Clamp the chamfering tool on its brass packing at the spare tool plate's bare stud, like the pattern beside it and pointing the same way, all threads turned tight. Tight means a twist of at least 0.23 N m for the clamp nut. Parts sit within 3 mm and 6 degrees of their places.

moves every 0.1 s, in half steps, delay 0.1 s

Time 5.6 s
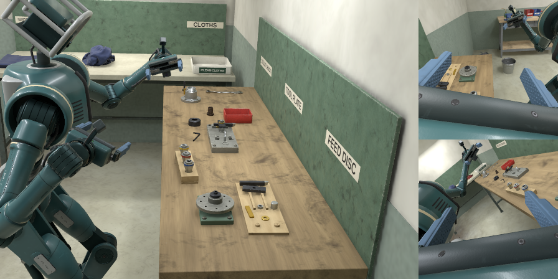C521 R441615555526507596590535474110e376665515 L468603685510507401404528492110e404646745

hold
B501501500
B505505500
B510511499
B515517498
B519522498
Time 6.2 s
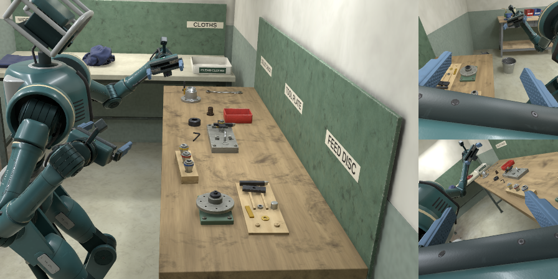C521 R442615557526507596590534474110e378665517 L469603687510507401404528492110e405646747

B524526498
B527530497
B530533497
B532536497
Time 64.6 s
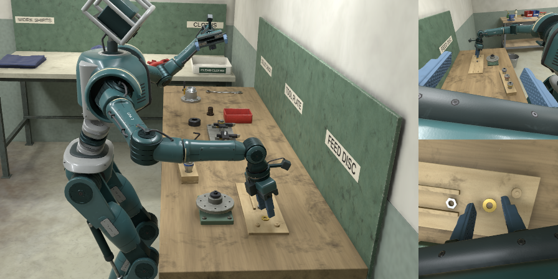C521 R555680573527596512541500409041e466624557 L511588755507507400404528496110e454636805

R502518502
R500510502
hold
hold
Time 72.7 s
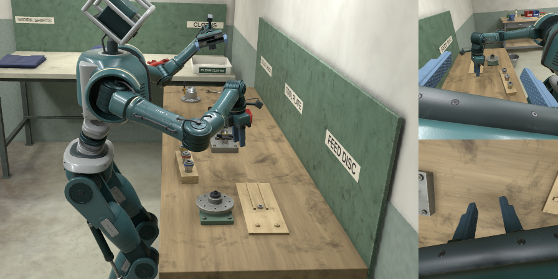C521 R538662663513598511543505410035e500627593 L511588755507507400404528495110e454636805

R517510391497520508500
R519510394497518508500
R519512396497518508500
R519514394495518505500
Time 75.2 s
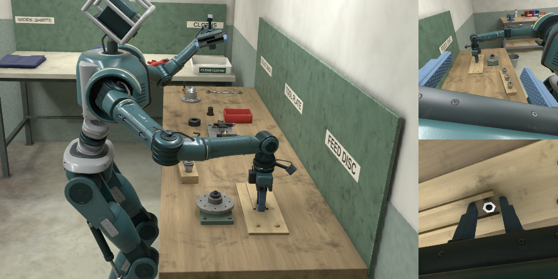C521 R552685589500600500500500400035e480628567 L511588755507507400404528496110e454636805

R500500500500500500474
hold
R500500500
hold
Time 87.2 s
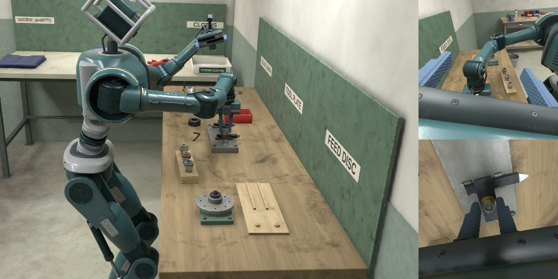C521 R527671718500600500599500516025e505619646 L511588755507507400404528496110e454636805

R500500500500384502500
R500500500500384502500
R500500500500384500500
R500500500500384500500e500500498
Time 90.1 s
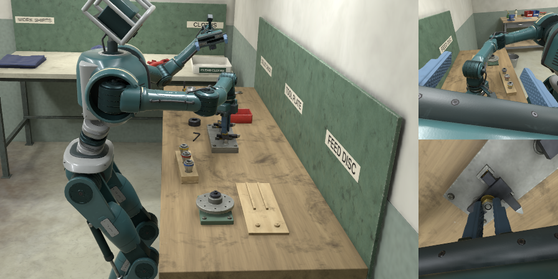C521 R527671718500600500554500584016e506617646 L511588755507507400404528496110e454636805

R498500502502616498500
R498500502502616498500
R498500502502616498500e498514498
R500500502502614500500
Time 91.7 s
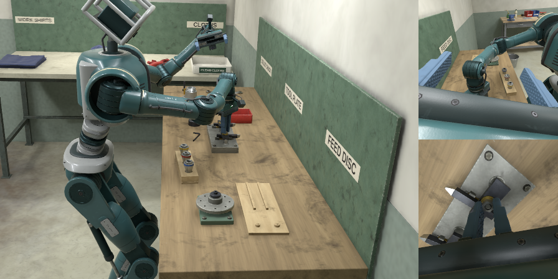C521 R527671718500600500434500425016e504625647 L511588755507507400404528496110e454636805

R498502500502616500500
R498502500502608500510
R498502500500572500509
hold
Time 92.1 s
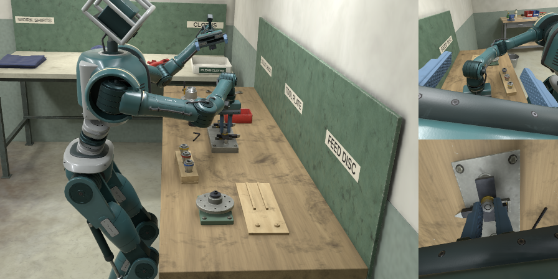C521 R527671718500600500400500492023e503627647 L511588755507507400404528496110e454636805

hold
R502500500500492500500
R500500500500456500500
R500498500500414500500
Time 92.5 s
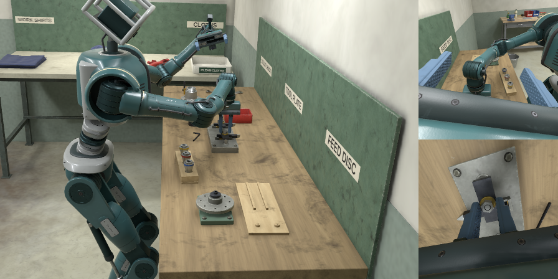C521 R527671718500600500400500493025e503628647 L511588755507507400404528496110e454636805

R500498500500392500500
R502500500500386500500
R500500500500386502500e502492498
R500500498500388502500
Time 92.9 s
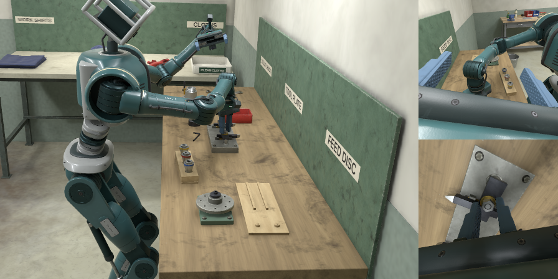C521 R527671718500600500432500426025e504625647 L511588755507507400404528496110e454636805

R500500500500386500500
R502500500500386500500
R500500500500386500500
R500500500500388500500
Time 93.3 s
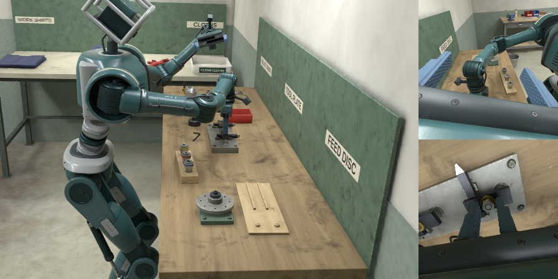C521 R527671718500600500507500400025e505623646 L511588755507507400404528496110e454636805

R500500500500388500500
R500500500500388500500
R500500500498386500500
R500500500498386500500
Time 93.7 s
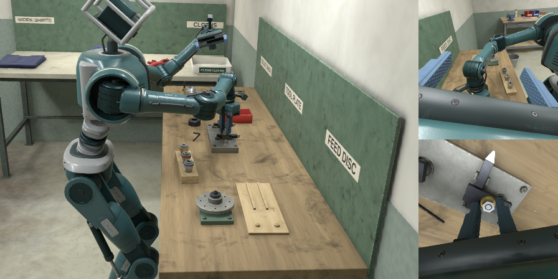C521 R527671718500600500576500435025e505621646 L511588755507507400404528495110e454636805

R500500502500386500500e500498500
R500500500500388502500
R500500500500386502500
R500500500500386500500
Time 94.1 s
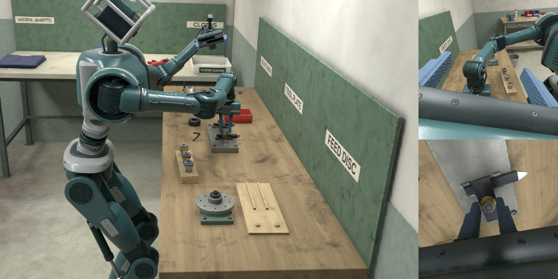C521 R527671718500600500599500510025e505620646 L511588755507507400404528496110e454636805

R500498500500388500500
R500500500498388500500
R500500500498388500500
R500500500500388500500
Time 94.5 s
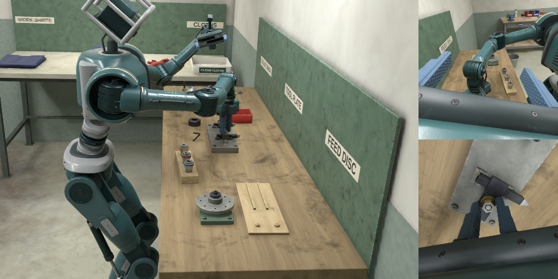C521 R527671718500600500561500579025e506618646 L511588755507507400404528496110e454636805

R502500500500388502500
R500500500498386502500
R500500500498388500500
R500500500500394500500e500502498
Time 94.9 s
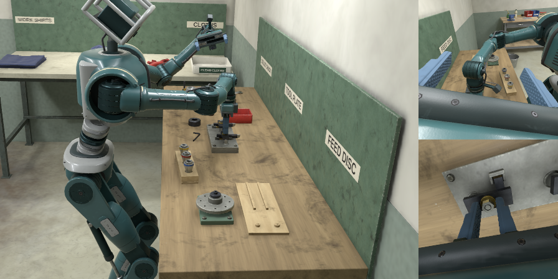C521 R527671718500600500486500599025e506616646 L511588755507507400404528496110e454636805

R500500500500432500500
R500500500500472500500
hold
hold
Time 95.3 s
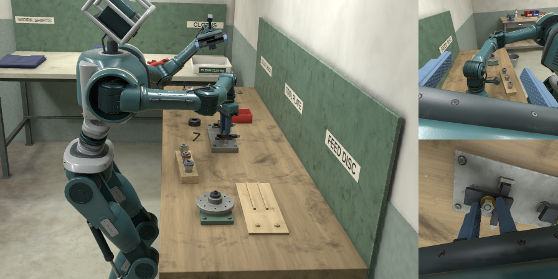C521 R527671718500600500447500585025e506616645 L511588755507507400404528496110e454636805

R500500500500500500482
hold
hold
hold
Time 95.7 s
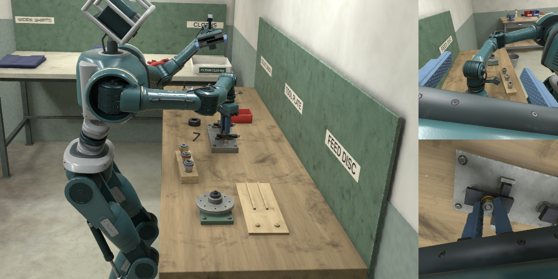C521 R527671718500600500447500585016e506616645 L511588755507507400404528496110e454636805

R500500502500508500500
R500500502500546500500
R500500500502586500500
R500500500502608500500
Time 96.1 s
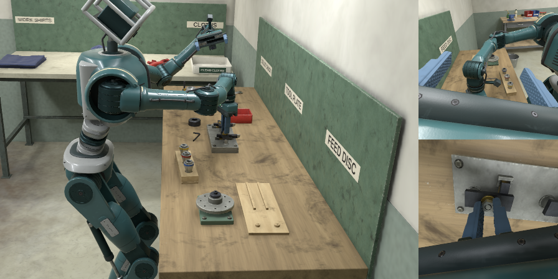C521 R527671718500600500466500594016e506616646 L511588755507507400404528496110e454636805

R500500502502612500500
R500500502500612500500
R500500502502612500500
R500500502502614498500
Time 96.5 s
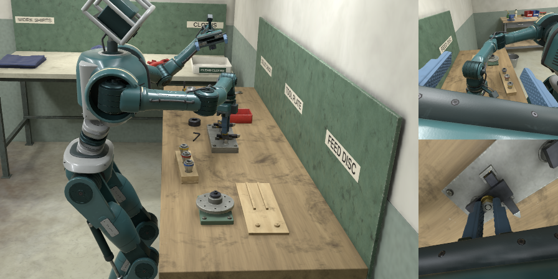C521 R527671718500600500544501590016e506617646 L511588755507507400404528496110e454636805

R500500502502612498500
R500500502502614498500e498514498
R500500502502614500500
R500500502502612500500
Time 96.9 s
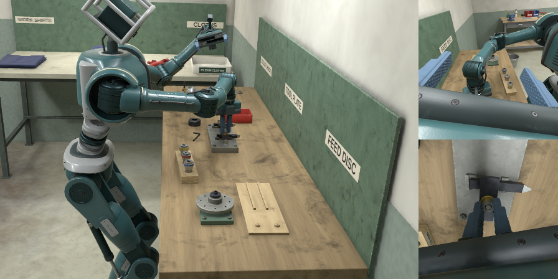C521 R527671718500600500595500530016e505619646 L511588755507507400404528496110e454636805

R500500502500612498500
R500500502500614498500
R500500502502612498500
R500500502502614498500
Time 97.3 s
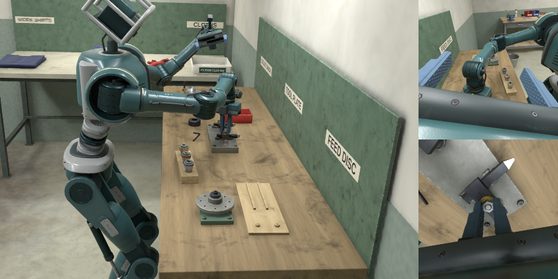C521 R527671718499600500588500453016e505620646 L511588755507507400404528496110e454636805

R500500502500614498500
R498500502500612498500
R498500500500612498500
R498502500500612498500
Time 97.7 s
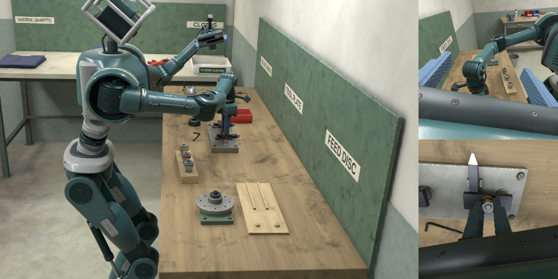C521 R527671718500600500526500404016e505622646 L511588755507507400404528496110e454636805

R498502500500612500500e496518501
R498502502500612500500
R498502502502612500500
R498502500502614498500
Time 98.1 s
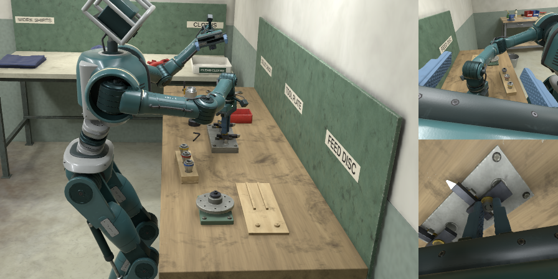C521 R527671718500600500449500414016e504624647 L511588755507507400404528496110e454636805

R498502500500614498500
R498502500500614500500
R498502500500606500510
R498502500500568500509
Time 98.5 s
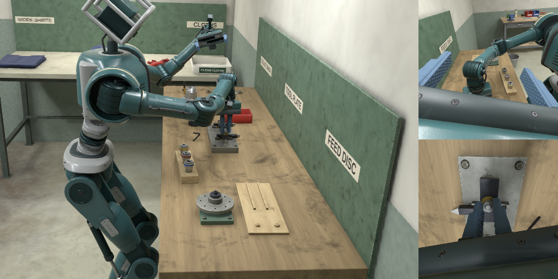C521 R527671718500600500403500477016e504627647 L511588755507507400404528496110e454636805

R498502500500528500500
R500500500
R500500500500492500500
R500500500500454500500
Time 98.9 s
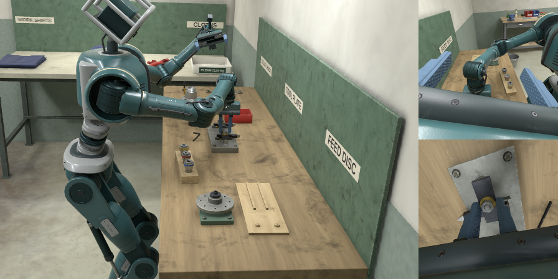C521 R527671718500600500400500497025e503628647 L511588755507507400404528495110e454636805

R500500500500414500500
R502500498500394502500
R502500500500390502500
R502498500500386500500e502494498
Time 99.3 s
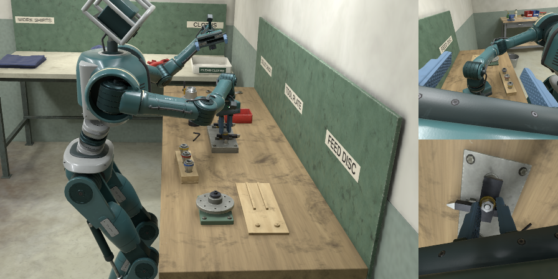C521 R527671718500600500419500442025e504626647 L511588755507507400404528496110e454636805

R500498500500386500500
R500500500500388500500
R500500500500386500500
R500500500500386500500
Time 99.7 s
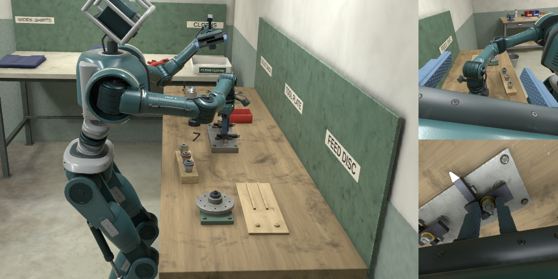C521 R527671718500600500486500401025e504624646 L511588755507507400404528496110e454636805

R500500500500388500500
R500500500498388502500
R500500500498388500500
R500500500500388500500
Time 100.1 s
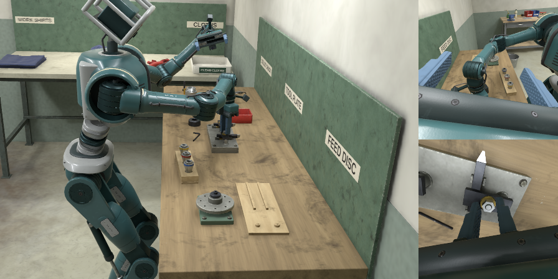C521 R527671718500600500562500422025e505621646 L511588755507507400404528496110e454636805

R500500500500388502500
R500500500500388502500
R500500500500388500500
R500498500500386500500
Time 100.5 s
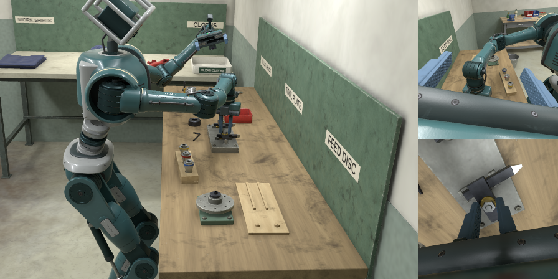C521 R527671718500600500600500490025e505619646 L511588755507507400404528495110e454636805

R500500500500388500500
R500500500500386500500e501500504
R500500500498388500500
R500500500498388500500
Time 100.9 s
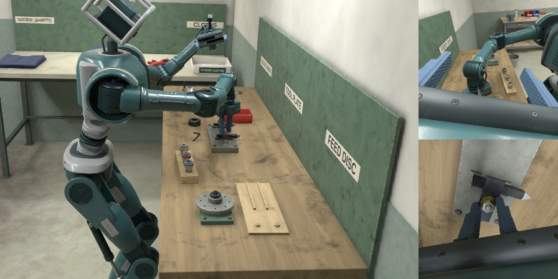C521 R527671718500600500576500566025e506618645 L511588755507507400404528495110e454636805

R500500500500388502500
R500500500500388502500
R502500500500388500500
R500500500500388500500
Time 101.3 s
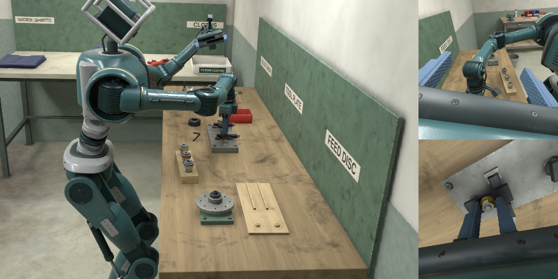C521 R527671718500600500506500600025e506617645 L511588755507507400404528496110e454636805

R500500500498392500500
R500500500498432500500
R500500500500474500500
hold
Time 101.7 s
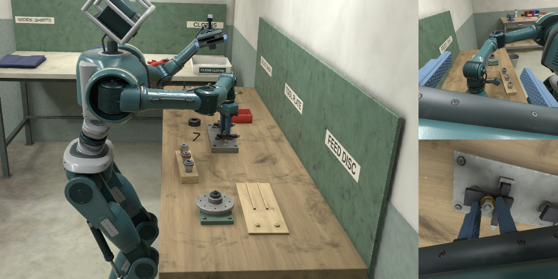C521 R527671718500600500448500586025e506616646 L511588755507507400404528496110e454636805

hold
R500500500500500500482
hold
hold
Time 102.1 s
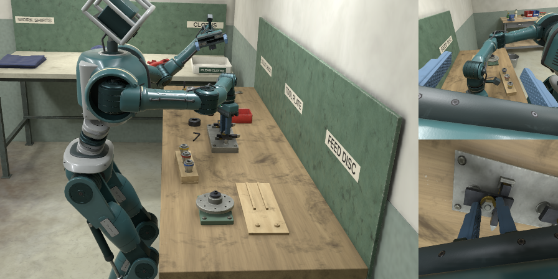C521 R527671718500600500448500585021e506616645 L511588755507507400404528496110e454636805

hold
R500500502500508500500
R500500502500544500500
R500500502500586500500
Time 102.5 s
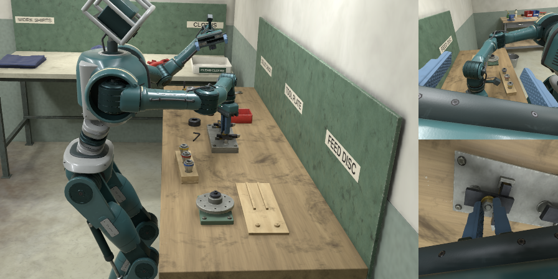C521 R527671718500600500452500588016e506616645 L511588755507507400404528496110e454636805

R500500502500608500500
R500500502502612500500e498514498
R500500502502612500500
R500500502502612498500
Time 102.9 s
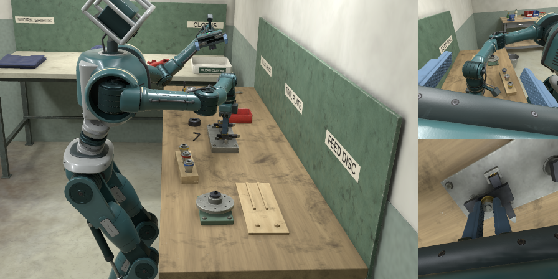C521 R527671718500600500525500597016e506617646 L511588755507507400404528496110e454636805

R500500502500612498500
R500500502502612500500
R500500502502612500500
R500500502502614498500
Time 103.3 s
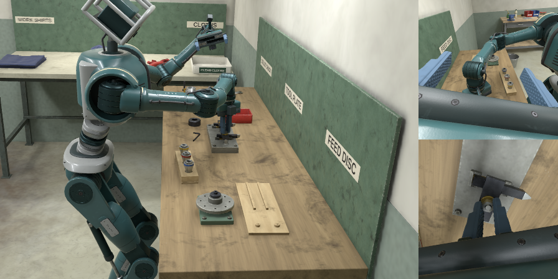C521 R527671718500600500587500549016e505618646 L511588755507507400404528496110e454636805

R500500502500612498500
R500500502500614498500
R500500500502612498500
R500500500502612498500
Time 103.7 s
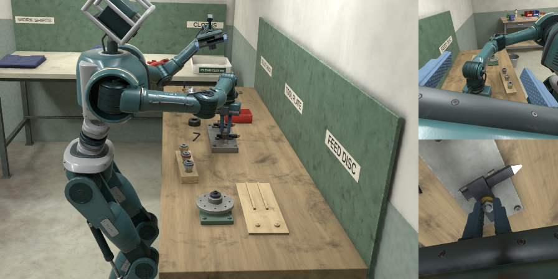C521 R527671718500600500596500471016e505620646 L511588755507507400404528496110e454636805

R498500500500614498500
R498500502500614500500e497514506
R498500502500612500500
R498500502500612498500
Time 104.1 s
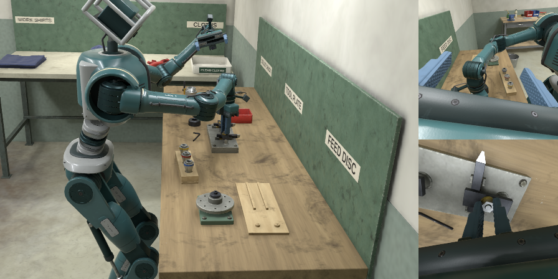C521 R527671718500600500546500411016e505621646 L511588755507507400404528496110e454636805

R498500500500614498500
R498500500500612500500
R498500500502612500500
R498500502502612500500
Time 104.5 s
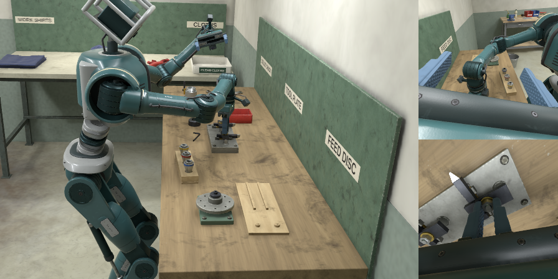C521 R527671718500600500467500406016e505623646 L511588755507507400404528495110e454636805

R498502502502612500500
R498502502500612500500e493518503
R498502500500612500500
R498502500500606500510
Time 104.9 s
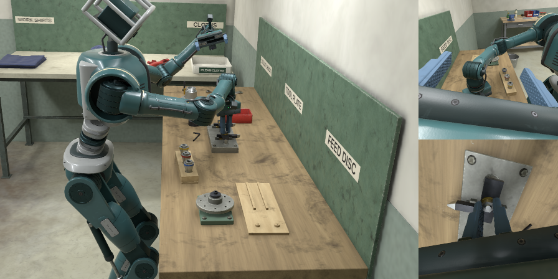C521 R527671718500600500409500458016e504626647 L511588755507507400404528496110e454636805

R498500500500568500509
R498500500500526498500
R500500500
R502502500500492500500
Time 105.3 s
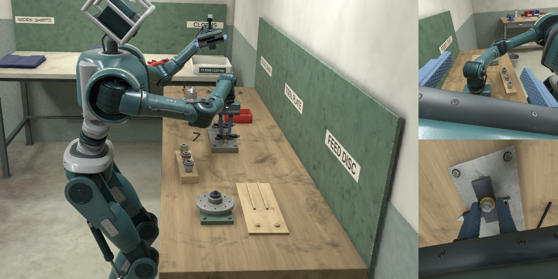C521 R526671718500600500400500497025e503628647 L511588755507507400404528496110e454636805

R502500500500456502500
R500500500500414502500
R500500500500392500500
R500500500500386500500
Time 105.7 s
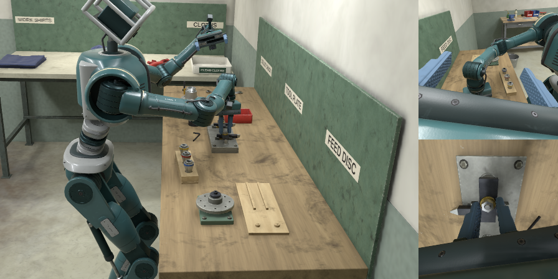C521 R527672718500600500409500458025e504627647 L511588755507507400404528496110e454636805

R500498498500388500500
R500498500500386500500
R500500500500388500500
R500500500500388502500
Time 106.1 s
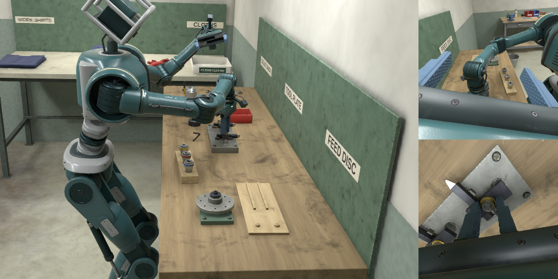C521 R527671718500600500467500405025e504624646 L511588755507507400404528496110e454636805

R502500500500388502500
R502500500500386500500e500498498
R500500500500386500500
R498500500498386500500
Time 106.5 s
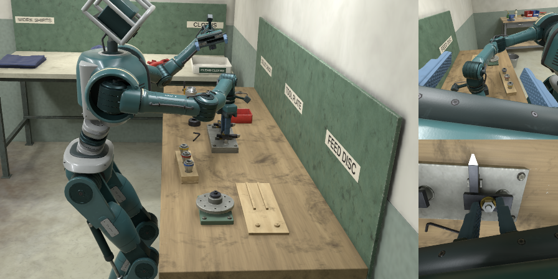C521 R527671718500600500545500411025e505622646 L511588755507507400404528495110e454636805

R500500500498386500500
R500500502500388500500
R500500500500388502500
R500500500500388502500
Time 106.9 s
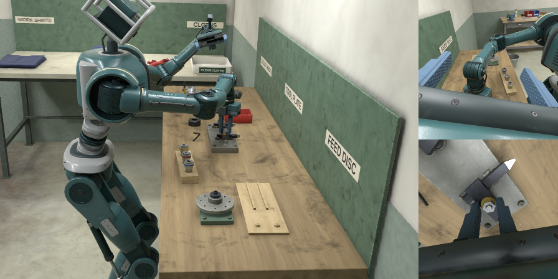C521 R527671718500600500596500471025e505620646 L511588755507507400404528496110e454636805

R500498500500386500500
R500500500500386500500
R500500500500388500500
R500500500500388502500
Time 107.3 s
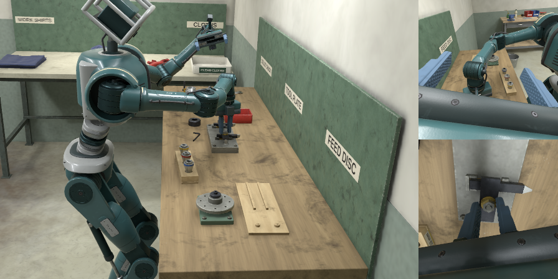C521 R527671718500600500587500549025e505618646 L511588755507507400404528496110e454636805

R500500500500388500500
R502500500498386500500
R500500500498386500500e500498502
R500500500500388502500
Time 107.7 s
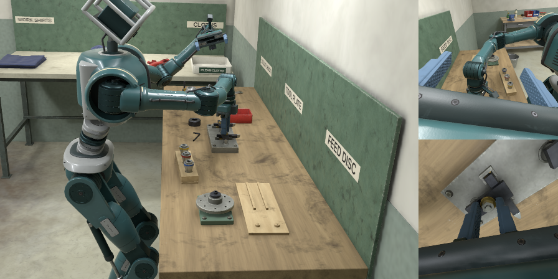C521 R527671718500600500525500597025e506617645 L511588755507507400404528496110e454636805

R500500500500388502500
R502500500500394500500
R500500500500430500500
R500500500500472500500
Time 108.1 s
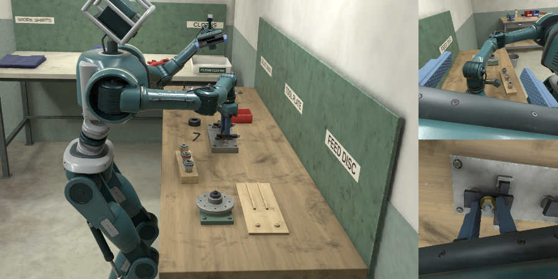C521 R527671718500600500452500588025e506616646 L511588755507507400404528496110e454636805

hold
R500500500
R498500500500500500482
hold
hold
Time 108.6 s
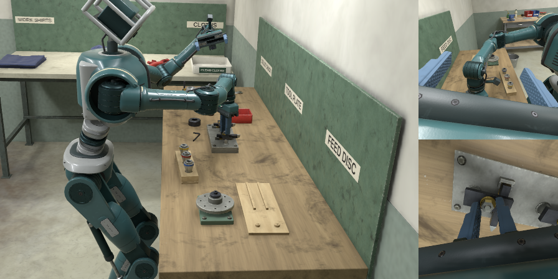C521 R527671718500600500447500585021e506616645 L511588755507507400404528496110e454636805

R500500502
R500500502500508500500
R500500502500544500500
R500500502500584500500
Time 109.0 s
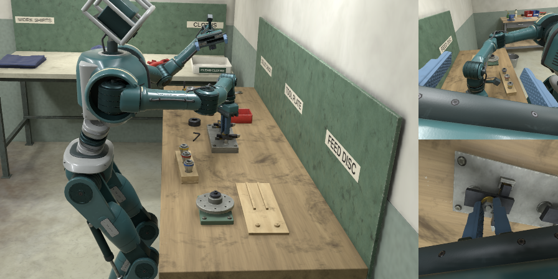C521 R527671718500600500452500588016e506616645 L511588755507507400404528496110e454636805

R500500502500604500500
R500500502500608500500
R500500502500608498500e498514502
R500500500500608498500
